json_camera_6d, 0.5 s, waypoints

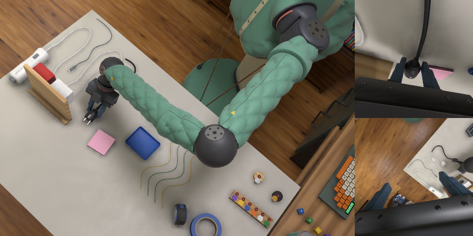R -169 -541 1212, -16 36 92, 24 92 -32, 110. L -312 -26 1429, -42 68 60, 82 57 -7, 35. Camera 1388, 16 -37 -92
{"right": {"position": [-0.169, -0.541, 1.212], "rotation": [0.959, -0.164, 0.233, 0.235, 0.917, -0.323], "gripper": 0.110}, "left": {"position": [-0.312, -0.026, 1.429], "rotation": [0.388, -0.460, 0.798, 0.820, 0.567, -0.072], "gripper": 0.035}}

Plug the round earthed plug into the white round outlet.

{"right": {"position": [-0.170, -0.542, 1.212], "rotation": [0.958, -0.163, 0.234, 0.235, 0.916, -0.324], "gripper": 0.110}, "left": {"position": [-0.316, -0.127, 1.400], "rotation": [0.447, -0.415, 0.792, 0.774, 0.623, -0.110], "gripper": 0.000}}
